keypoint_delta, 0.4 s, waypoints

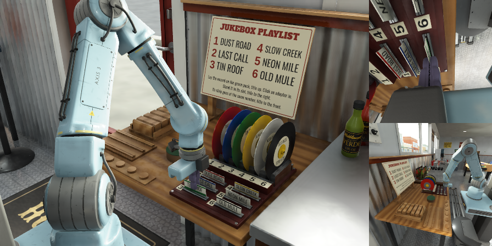R 11 599 845, 6 100 -5, -65 0 -76, 0. Base. Camera 647, -1 44 90, 100 3 0

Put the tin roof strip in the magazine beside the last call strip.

R508507496485501505491501512 B500500500
